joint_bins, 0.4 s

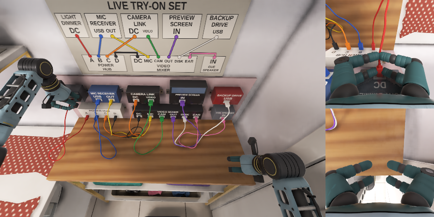R joints -30 18 13 137 22 -88 96, 336 -316 87, 35 -1 -94, -2 -100 0, 26, tips 19 -21 110, 19 21 109, -19 21 109, -19 -21 109. L joints 52 47 -34 68 56 -97 -86, 559 426 189, 10 0 -100, 1 100 0, 0, tips 19 5 109, 19 -7 110, -19 -11 108, -19 11 108. Torso joints 833. Base. Head 0 49. Camera 124 1 671, 66 0 -75, 0 -100 0

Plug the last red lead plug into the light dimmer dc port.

126 128 129 129 128 129 128 59 128 128 128 128 128 128 128 128 128 128 128 128 120 135 132 142 132 126 133 1 128 128 128 128 128 128 128 128 128 128 128 128 128 128 128 128 128 128
